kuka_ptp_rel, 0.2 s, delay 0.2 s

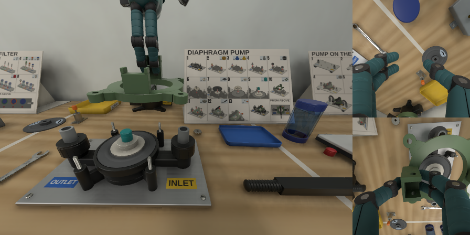R joints 117 26 -87 71 -68 86 67, 481 54 207, 1 0 -100, -100 0 -1, 20, tips 0 -20 145, 12 18 147, -12 18 146. L joints 104 92 -93 85 -72 88 57, 459 475 206, 0 -1 -100, 72 70 0, 40, tips 0 29 145, 12 -28 147, -12 -28 147. Torso joints 478. Base. Head 0 25. Camera 200 1 215, 91 0 -42, 0 -100 0

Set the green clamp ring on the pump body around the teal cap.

R: PTP_REL {A1 -0.03, A2 0.19, A3 0.01, A4 0.21, A5 -0.01, A6 -0.05, A7 0.02}
R: GRIP(5.3)
L: PTP_REL {A1 0.08, A2 -0.02, A3 0.02, A4 0.14, A5 -0.04, A6 0.05, A7 0.18}
L: GRIP(39.7)
SET_base({forward -5.9, left 15.3, turn_left 0.00})
